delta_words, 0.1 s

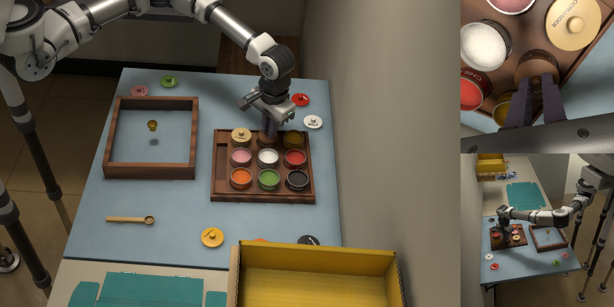R 121 963 920, 0 100 -1, -68 0 74, 12. Base. Camera 1026, 2 75 66, 100 -2 0

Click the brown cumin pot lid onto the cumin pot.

R right 0 tipaway 0 open 24 B500500500
